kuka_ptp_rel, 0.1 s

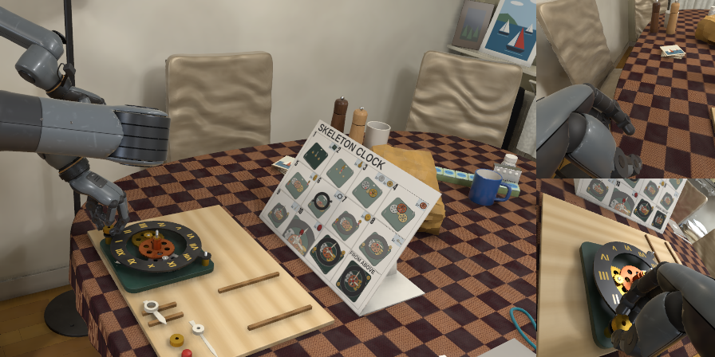R joints 76 47 -90 122 -129 102 -41, 399 -98 69, 1 -1 -100, 70 -72 2, 16, tips 16 30 123, 25 63 125, 6 62 125, -14 43 57. L joints 73 94 -80 131 -126 47 -66, 496 167 175, 18 -51 -84, -87 -48 11, 13, tips 16 -26 123, 25 -67 125, 6 -43 74, -13 -40 67. Torso joints 618. Base. Camera -12 -1092 736, 59 68 -44, 79 -61 11

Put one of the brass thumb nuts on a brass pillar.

R: PTP_REL {A1 2.39, A2 -2.36, A3 -2.20, A4 -5.26, A5 7.99, A6 -0.27, A7 9.11}
R: GRIP(1.3)
L: PTP_REL {A1 -0.02, A2 -0.15, A3 -0.03, A4 -0.02, A5 -0.17, A6 0.08, A7 0.14}
L: GRIP(13.5)
